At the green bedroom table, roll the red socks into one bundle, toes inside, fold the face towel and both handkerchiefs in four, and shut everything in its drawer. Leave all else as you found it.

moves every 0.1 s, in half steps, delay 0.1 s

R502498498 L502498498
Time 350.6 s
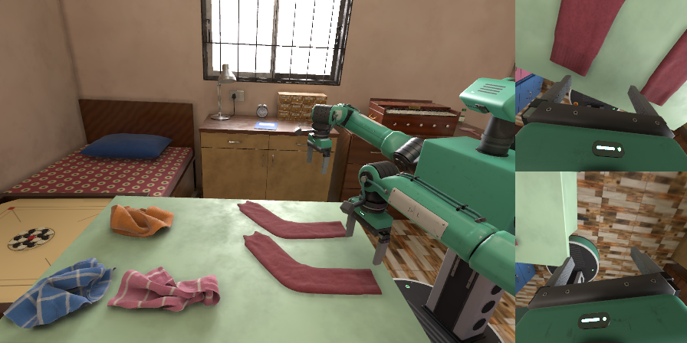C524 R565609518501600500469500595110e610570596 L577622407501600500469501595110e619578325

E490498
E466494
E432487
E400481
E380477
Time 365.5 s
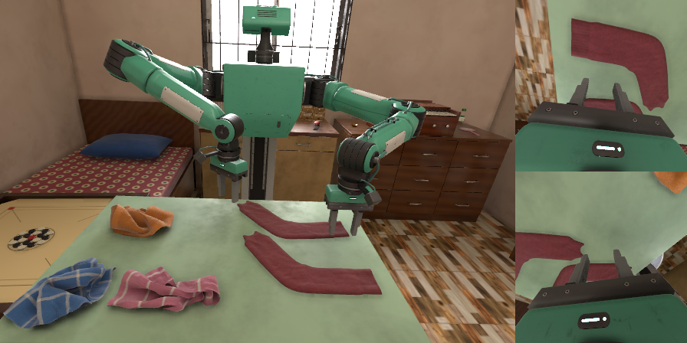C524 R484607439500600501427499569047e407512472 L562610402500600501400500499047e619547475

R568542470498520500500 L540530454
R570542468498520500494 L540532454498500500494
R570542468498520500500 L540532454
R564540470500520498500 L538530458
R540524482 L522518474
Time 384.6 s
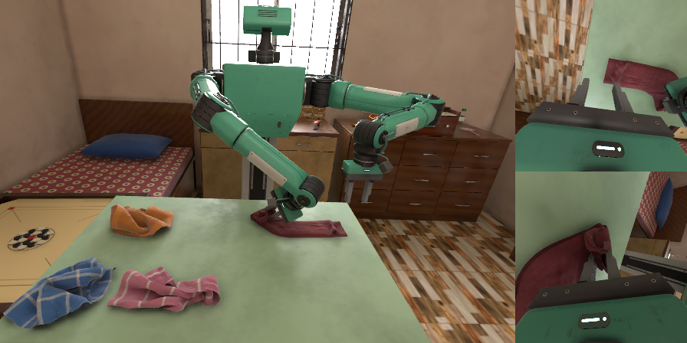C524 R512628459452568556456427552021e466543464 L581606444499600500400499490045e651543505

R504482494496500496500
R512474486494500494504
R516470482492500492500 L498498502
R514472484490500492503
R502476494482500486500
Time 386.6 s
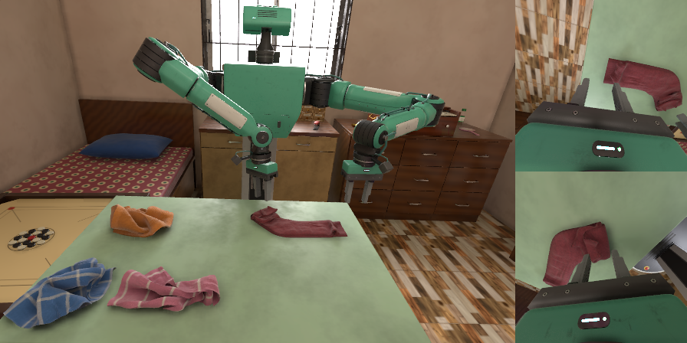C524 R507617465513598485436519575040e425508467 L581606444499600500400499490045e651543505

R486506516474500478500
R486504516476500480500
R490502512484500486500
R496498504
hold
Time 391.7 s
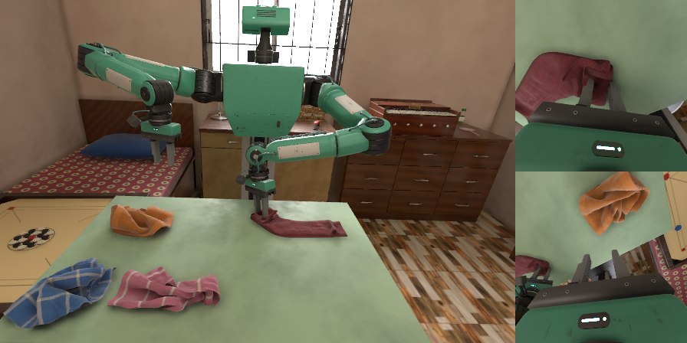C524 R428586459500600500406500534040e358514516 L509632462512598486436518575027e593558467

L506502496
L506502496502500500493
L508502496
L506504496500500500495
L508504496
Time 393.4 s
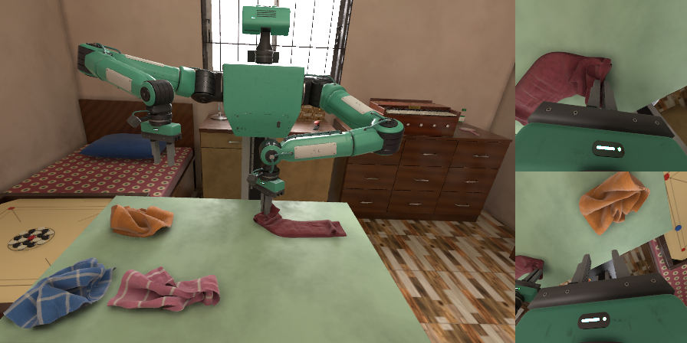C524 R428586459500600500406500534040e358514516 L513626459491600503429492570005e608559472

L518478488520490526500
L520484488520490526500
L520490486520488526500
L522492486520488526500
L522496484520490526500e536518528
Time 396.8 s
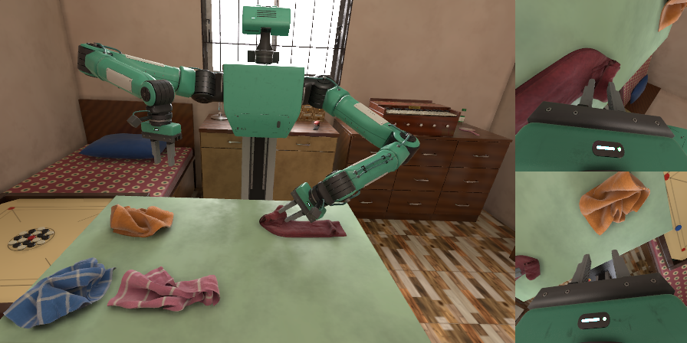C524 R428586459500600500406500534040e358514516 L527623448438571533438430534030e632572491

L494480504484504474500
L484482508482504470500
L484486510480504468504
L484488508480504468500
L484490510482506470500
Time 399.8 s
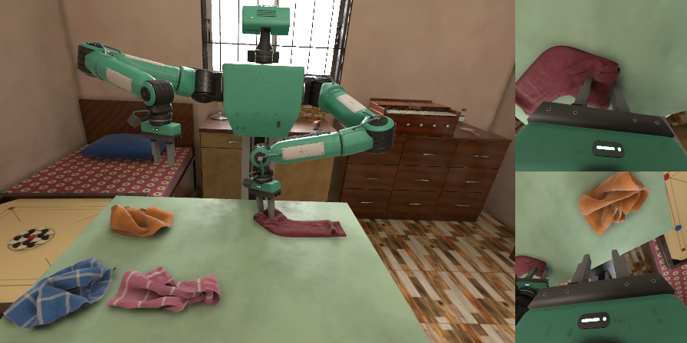C524 R428586459500600500406500534040e358514516 L513633460514598486428519567037e596557467

L510502494494500494500
L508502494494500494494
L510502494494498494500
L508502496492498492495
L510502494490500490500
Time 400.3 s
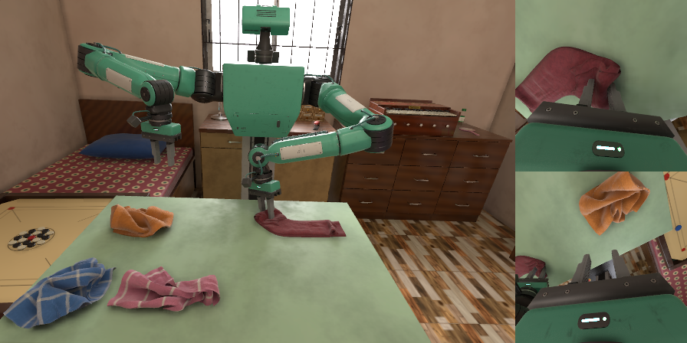C524 R428586459500600500406500534040e358514516 L515633459520596482429527565022e594556466

L508502496490500490494e482492494
L510502494488500488500e474488492
L508502494486500486494
L510502494486500486500
L508502496488500488494
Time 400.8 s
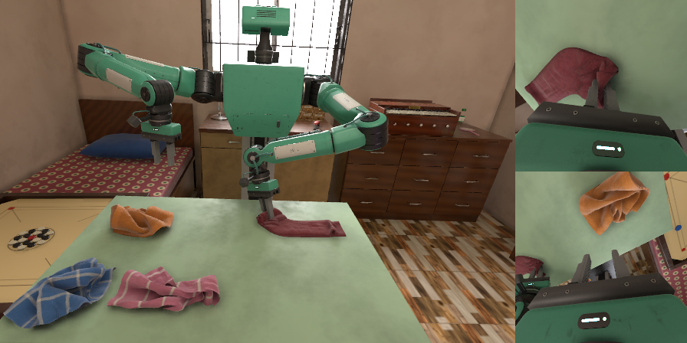C524 R428586459500600500406500534040e358514516 L516632458530591472433541562012e587553464

L508502496492500492494
L506502498496500496500
hold
hold
hold
L506494498508498512500
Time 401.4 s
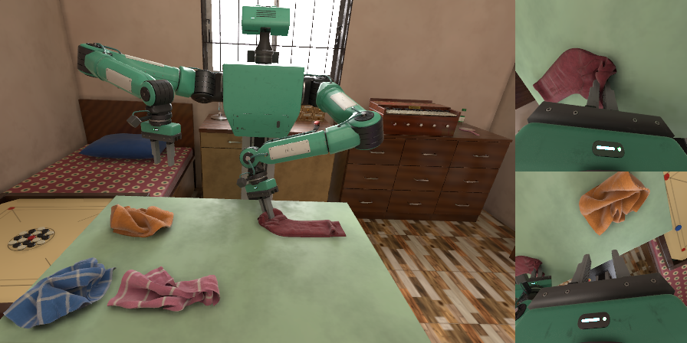C524 R428586459500600500406500534040e358514516 L516632457533589469434545561008e585553464

L508484496516494524500
L508478496518494530500
L506476498518494530500
L506478498520494532500
L508480496520494532500
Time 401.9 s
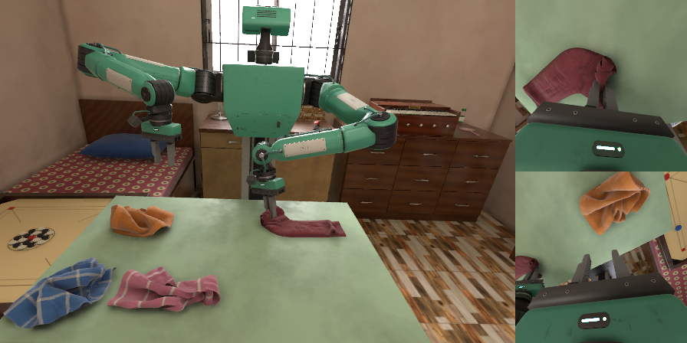C524 R428586459500600500406500534040e358514516 L518628456511598486423517562008e602554468

L512482494520494530500
L514484492520492530500
L514486490520492532500
L514490490520494532500
L516492490520494530500
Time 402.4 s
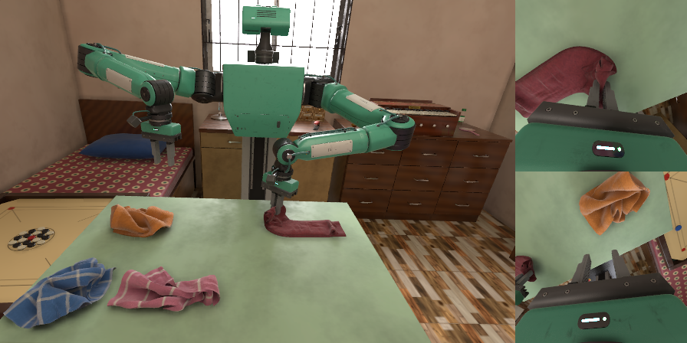C524 R428586459500600500406500534040e358514516 L520624454486599502419488558008e618557476

L516494490520494530500e544518532
L516496488520492532500e540520532
L516500490520492532500
L516502490520494530500
L514504492520494530500
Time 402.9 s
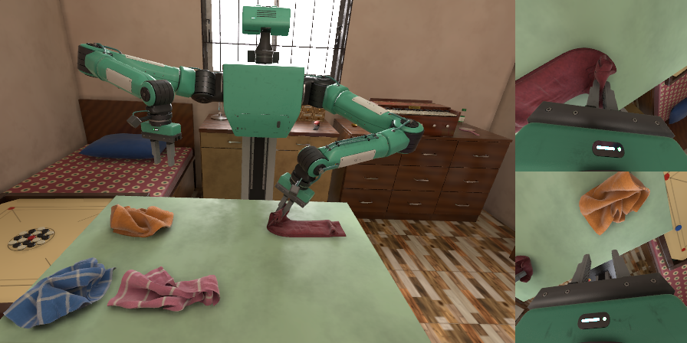C524 R428586459500600500406500534040e358514516 L524624450457588519425453547008e629563485

L514508492520492530500
L512510492520492532500
L510510492520494532500
L510512494520494530500
L508512496520494530500
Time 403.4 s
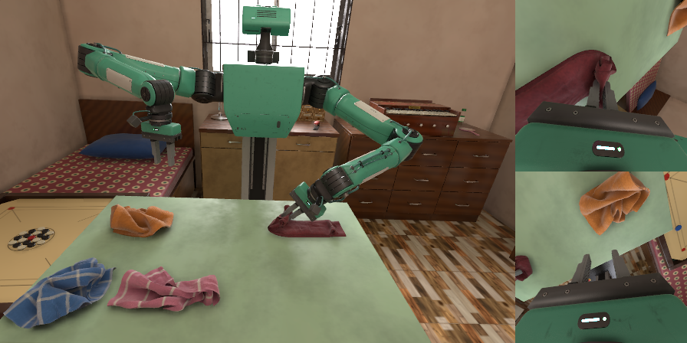C524 R428586459500600500406500534040e358514516 L527627448434568530439427531008e632574492

L506512498518494528500
L502508500510494518500
L500502502504498508500
L500498502
hold
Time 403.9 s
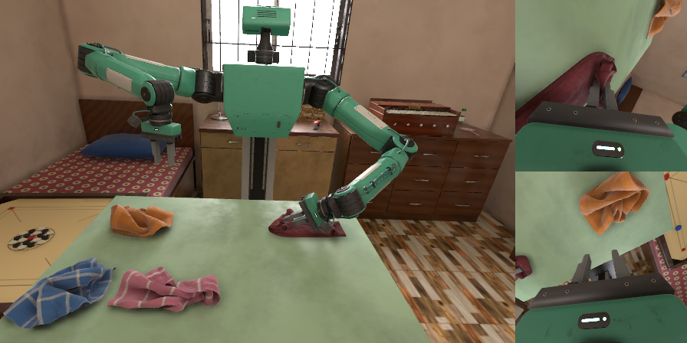C524 R428586459500600500406500534040e358514516 L528628447424556533449417523008e632580496

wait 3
L500496502
hold
L500498502
hold
hold
L498496504500500500504
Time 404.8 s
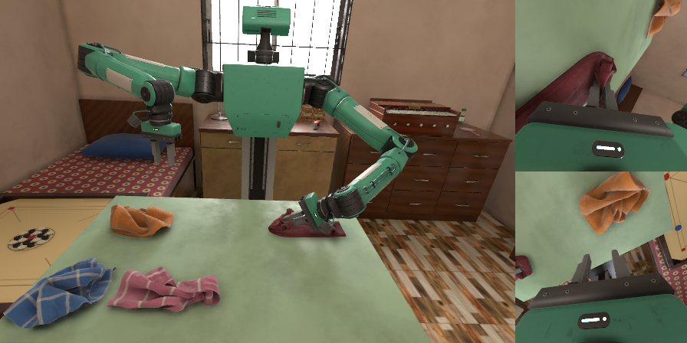C524 R428586459500600500406500534040e358514516 L528628447424556533449417523008e632579496

L496492504500500500516
L494490504
L498490502
L512490498e504490498
L526490492
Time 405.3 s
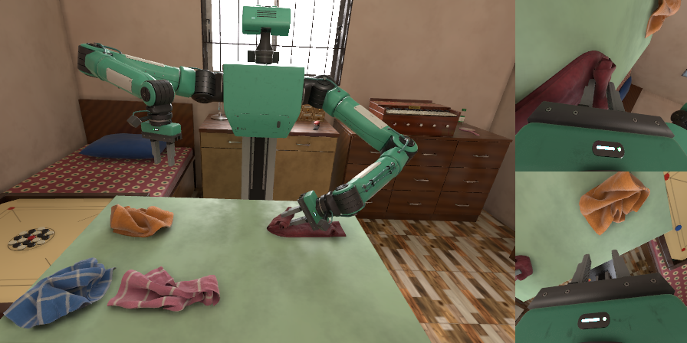C524 R428586459500600500406500534040e358514516 L529626447424556533449417523024e633578495

L534492488
L534492488500500500503
L528486488
L524482490
L522480492
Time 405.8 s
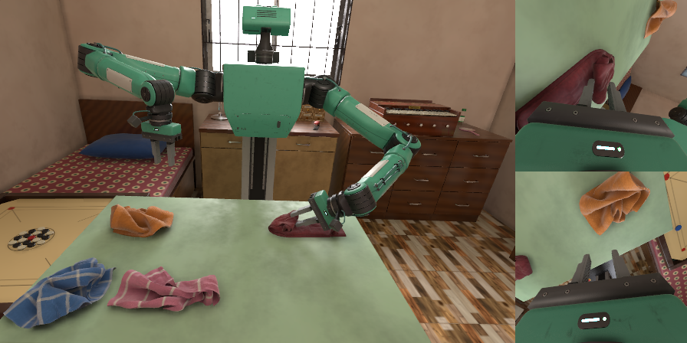C524 R428586459500600500406500534040e358514516 L536623444424556533449417523027e635576497

L522480494
L514486496
hold
hold
hold
hold
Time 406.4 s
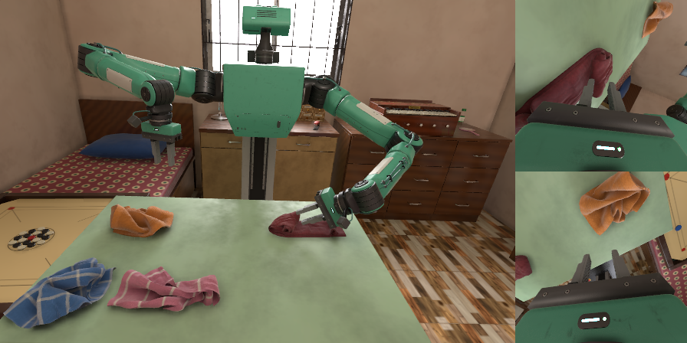C524 R428586459500600500406500534040e358514516 L538621443424556533449417523027e636575497

L494492506492502488503
L486486510486504476505
L480480512482504468500
L480482512482504468500e492456472
L480484512482504468500e486454468
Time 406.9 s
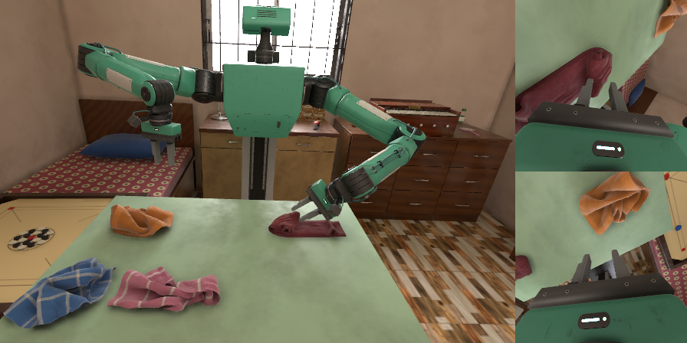C524 R428586459500600500406500534040e358514516 L534618445440575527433434534032e636567493

L482486512482506468504
L482488512482506468500
L480490512482506468500
L480492512482506468500
L482494512482506470504
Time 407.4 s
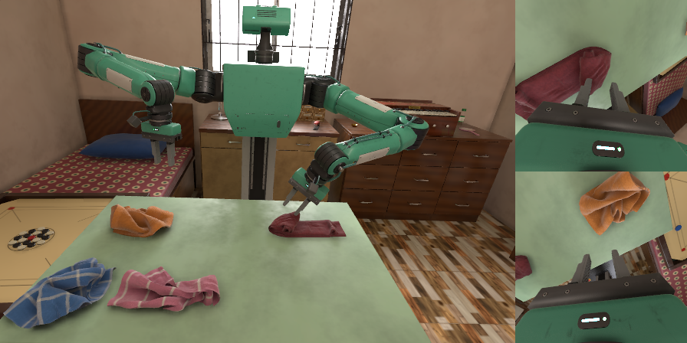C524 R428586459500600500406500534040e358514516 L530616447464592517421460546036e630558484

L482498514484504470500
L482502514484504468500
L482504512482506468500
L482504512482506468503e444474462
L482506512482504468500e438474462
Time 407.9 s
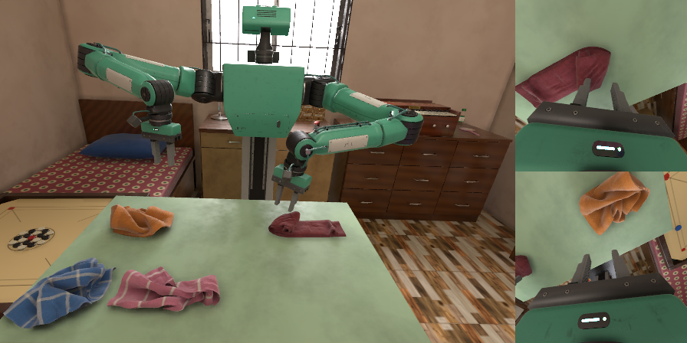C524 R428586459500600500406500534040e358514516 L524617450495600501416495554043e618551475

L480508512482504468500e430476462
L482510512482506470500
L484510512482506472500
L490504508488502482500
L498500504496500492503
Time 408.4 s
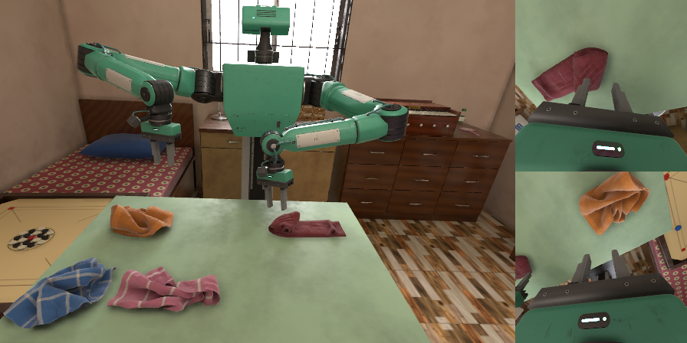C524 R428586459500600500406500534040e358514516 L520619452517598487419521555043e602547467

hold
hold
hold
hold
hold
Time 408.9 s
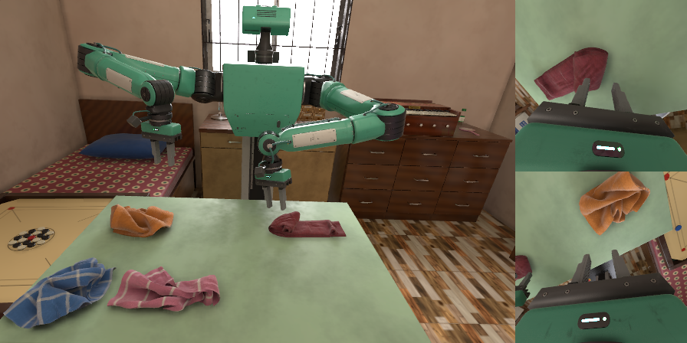C524 R428586459500600500406500534040e358514516 L520619452517598488420521555046e601546467

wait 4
L502500502
hold
hold
hold
L510514494498500498497
L518528486496500494500
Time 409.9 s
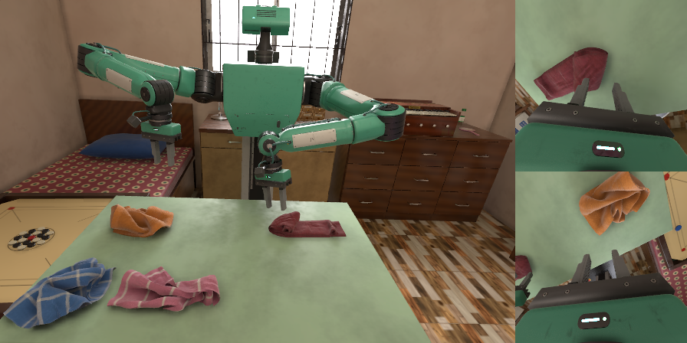C524 R428586459500600500406500534040e358514516 L521619452517598488420521555044e602547467

L520536480494500492500
L518534482494500492500
L512530490
L506526498
L502524500
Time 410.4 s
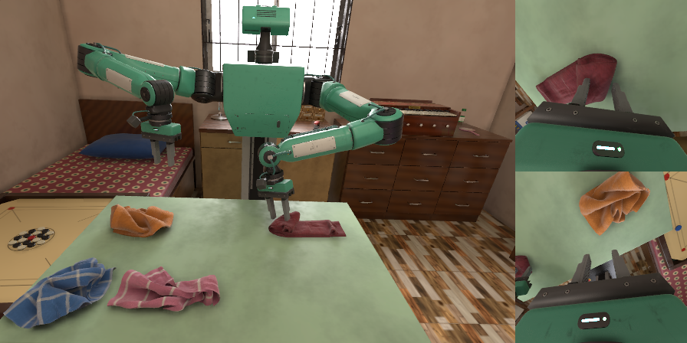C524 R428586459500600500406500534040e358514516 L524628448523596484421528555043e601551467

L502522502498500500493
L504514500496500496500
L506504498494500492494
L508500498494500490500e484492494
L508500498492500490492e478488492
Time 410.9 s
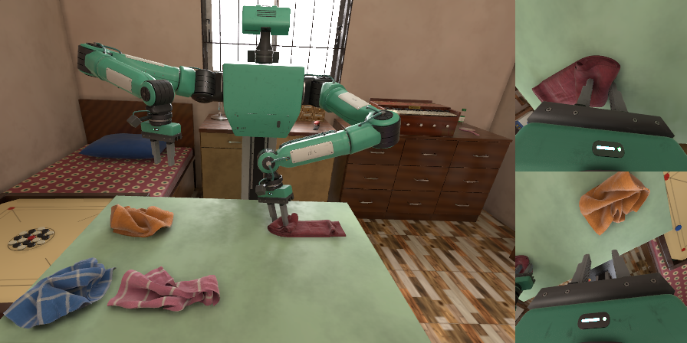C524 R428586459500600500406500534040e358514516 L525632447527595481422532554030e598552467

L508500496490500486500e476494492
L508502498490500484494e474498492
L508502498490500484500
L508502498490500486492
L508502498492500490500
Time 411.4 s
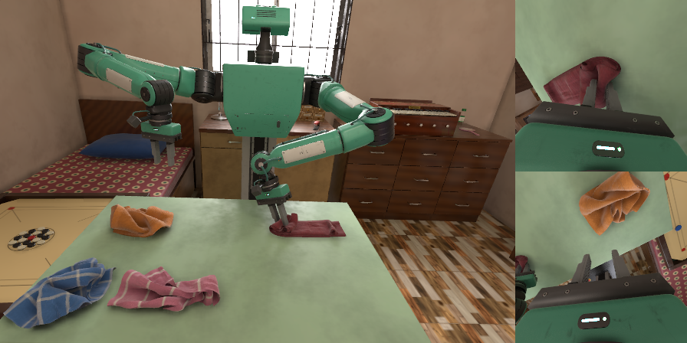C524 R428586459500600500406500534040e358514516 L526632446538588473427547550013e592550465

L508504498496500496494
L508504498500500500494
L506504500502500500495
L506504500500500500495
L504504500500500500495
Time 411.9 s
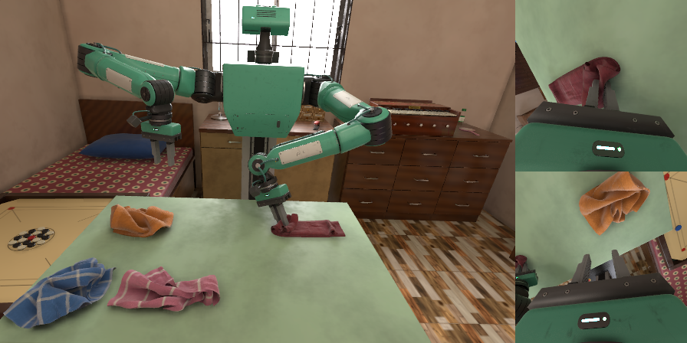C524 R428586459500600500406500534040e358514516 L527632446541586471429550549010e591550465

hold
hold
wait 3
L506496500504494514500
L506486500508490528500
L508482500510488536500
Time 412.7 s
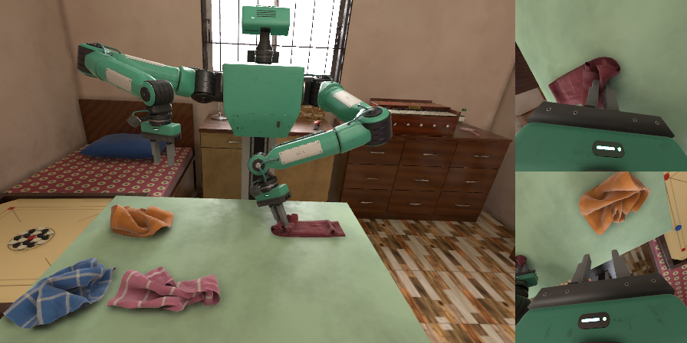C524 R428586459500600500406500534040e358514516 L528631446537589474425545548010e597550466

L508480502510488536500
L510480502510488534500
L510480502510488534500
L512482500508486534500e566504532
L514484500510486534500
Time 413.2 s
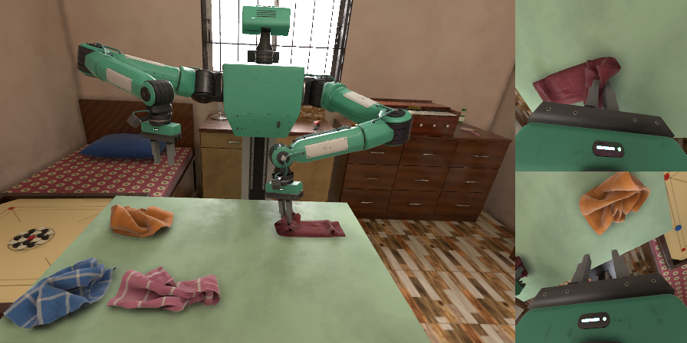C524 R428586459500600500406500534040e358514516 L529626446509598485411515542010e615551473

L514486502510488534500
L516488502510488534500
L516490500510488534500
L518492500510488534500
L518496500508488534500
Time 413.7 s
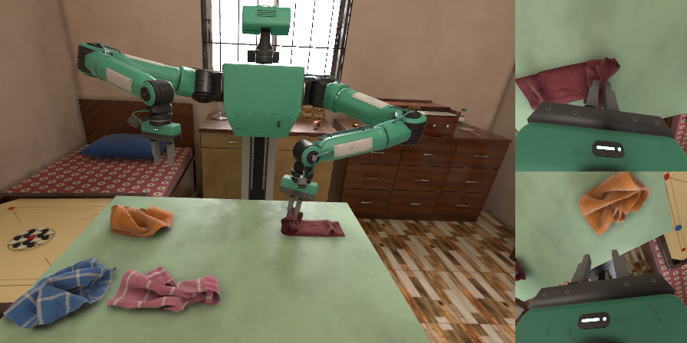C524 R428586459500600500406500534040e358514516 L534623445478597494407481531010e630555484

L518496500508488536500
L518498502510488536500
L518500502510486534500
L516504500510486534500
L514506500510488534500e530518540
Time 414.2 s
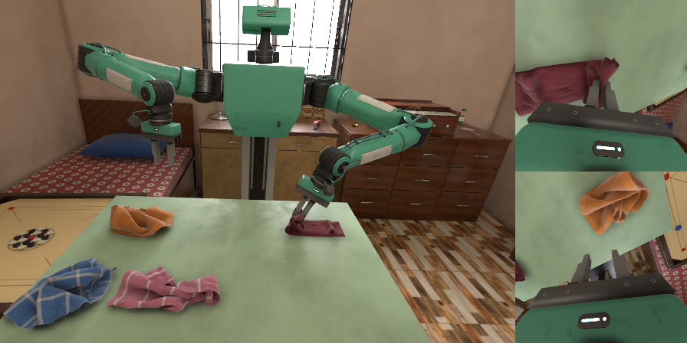C524 R428586459500600500406500534040e358514516 L538624445450586497415451517009e642561497

L514508500510488534500
L514506500508488534500
L512508502510488534500
L510510502510488534500
L508512502510488534500
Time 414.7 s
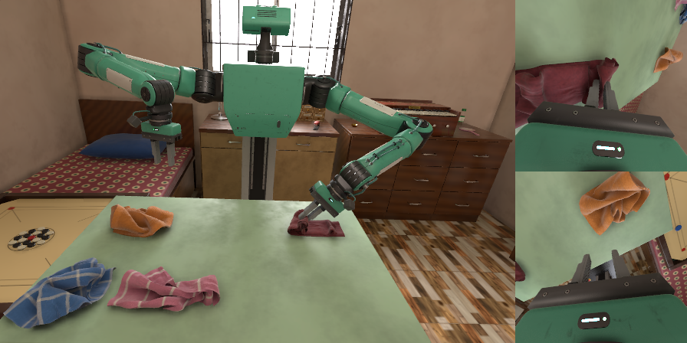C524 R428586459500600500406500534040e358514516 L541626445426568497432426504009e648567508

L506512502508488532500
L504508500506492520500
L502502502502496508500
hold
hold
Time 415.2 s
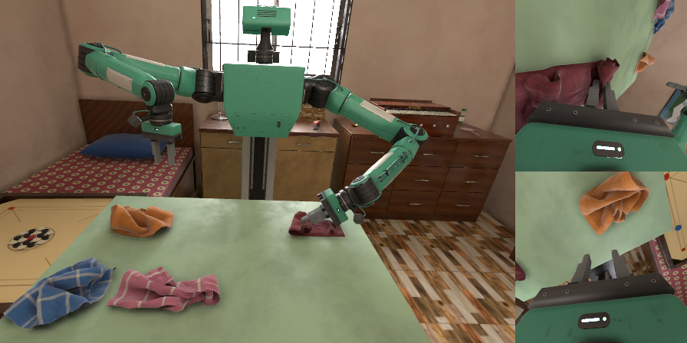C524 R428586459500600500406500534040e358514516 L542628445417556495444417497009e649573513

hold
hold
L498498502
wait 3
L496494500500500500510
L494490500500500500519
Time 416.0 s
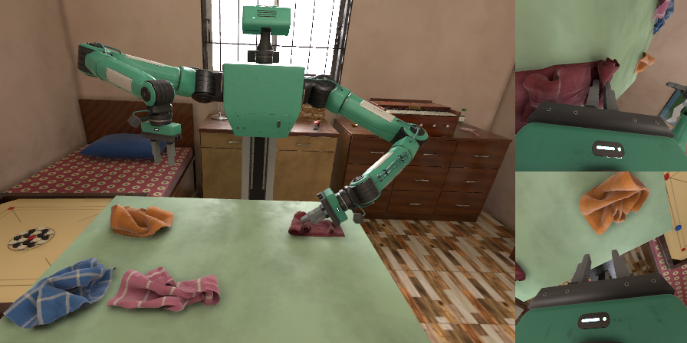C524 R428586459500600500406500534040e358514516 L542627445417556495444417497015e649573513

L492488502
L496490502
L510490504
L526490504
L536492504
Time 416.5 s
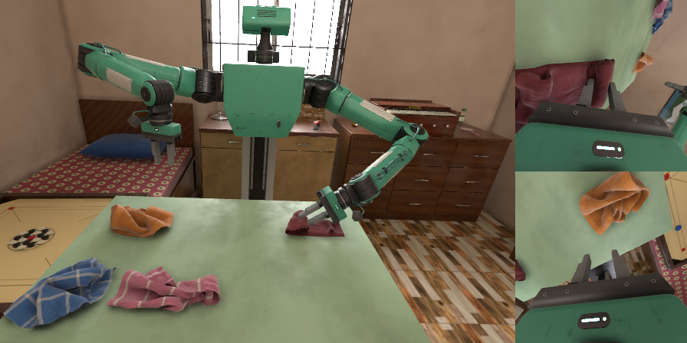C524 R428586459500600500406500534040e358514516 L542625445417556495444417497028e650572514

L536492504500500500503
L532486502
L526480502500500500503
L524480502
L522480504
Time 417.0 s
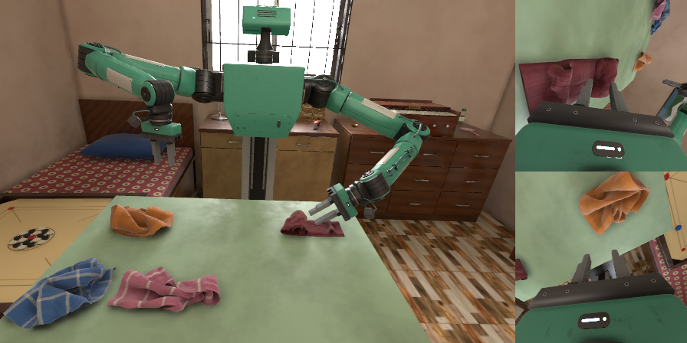C524 R428586459500600500406500534040e358514516 L551622445417556495444417497032e654569518

L514486502
hold
hold
hold
hold
L490492504496506486500e494480476
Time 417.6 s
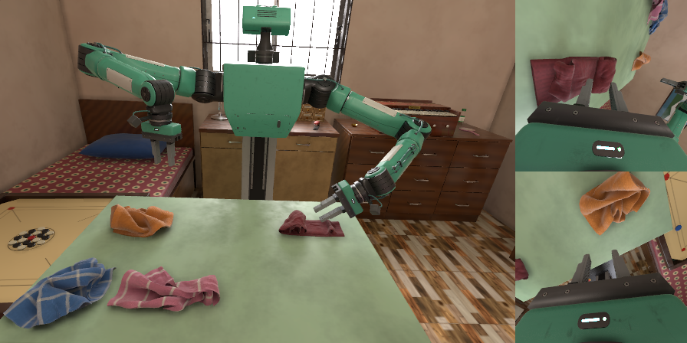C524 R428586459500600500406500534040e358514516 L553620445417556495444417497032e655568519

L480484504494510470503
L474480502494512462500
L474484504494512462504
L474484504494512464500
L476486504494512464500
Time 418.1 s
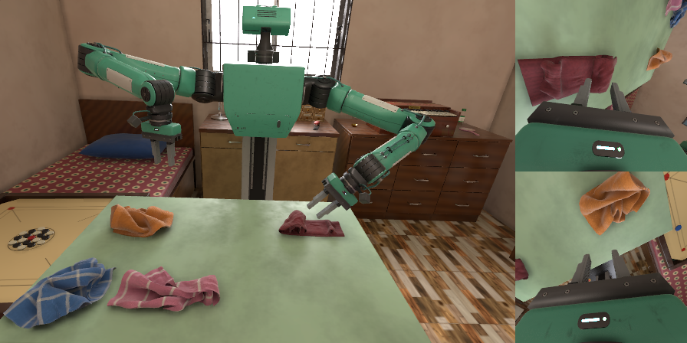C524 R428586459500600500406500534040e358514516 L547617446435576499424435506038e650560507

L474488504494512462500
L474490504492512462503
L472492504492512462500
L474496506494512464500
L476498504494512464500
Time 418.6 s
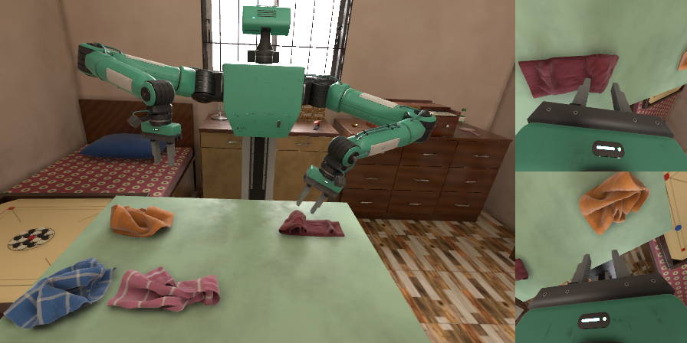C524 R428586459500600500406500534040e358514516 L540615446467594499407468520041e639554492

L476502504494512462504e438472438
L474504504494512462500
L474506504494512462500
L476508504494512464500
L476508504492512464503
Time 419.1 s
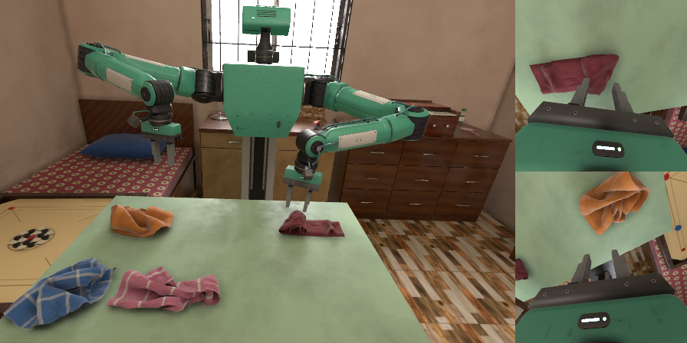C524 R428586459500600500406500534040e358514516 L534616447497600496405498530045e621548477

L476510506492512464500
L478508504494510466500
L486504504496506478500
hold
L502500502
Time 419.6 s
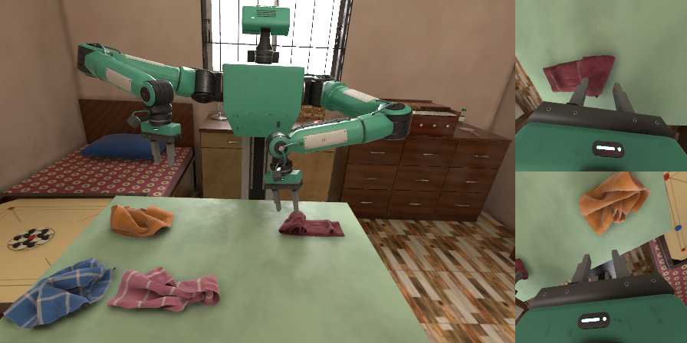C524 R428586459500600500406500534040e358514516 L529618447522597490410524537048e606546469

L504500502500500500500
L502502502
L504514500500498498500
L508526498500494498500
L510534496498494496500
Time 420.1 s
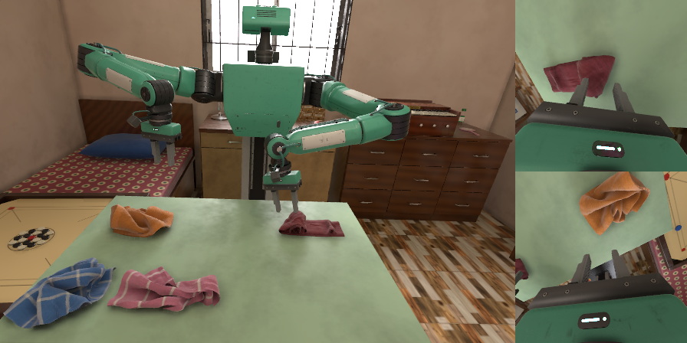C524 R428586459500600500406500534040e358514516 L529621447524597491410525535048e606548469

L508534496498494496500e492512498
L504532498
L502530500
L502528502
L504526502500500500494
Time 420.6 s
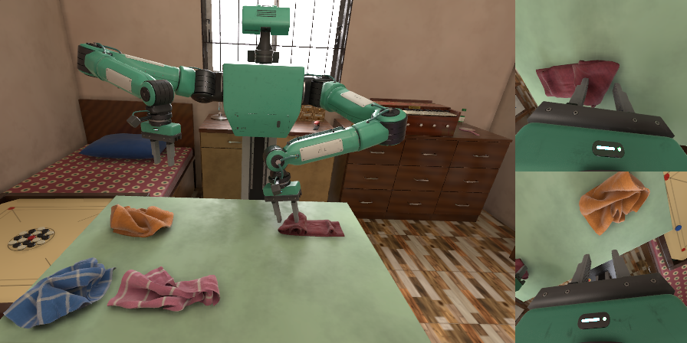C524 R428586459500600500406500534040e358514516 L530630446526596491410527533048e604552469

L504516500498500498500
L506506500496500494494
L508502500496500490500
L508502500496500490491
L508502498496500488500
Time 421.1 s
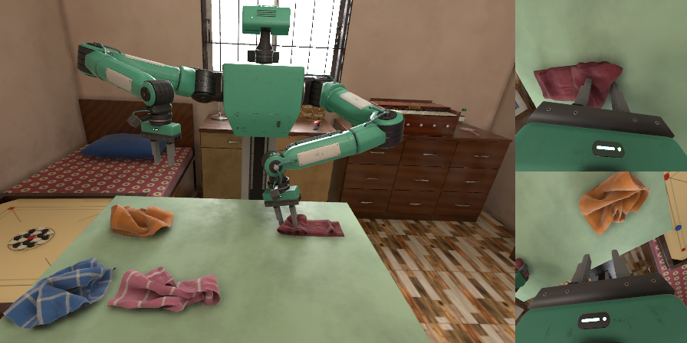C524 R428586459500600500406500534040e358514516 L532632445532594488412534532028e601552468

L510502500496500486495
L510502500494498484500
L510502500492500482493
L510502498494500484500
L510504500496500490493
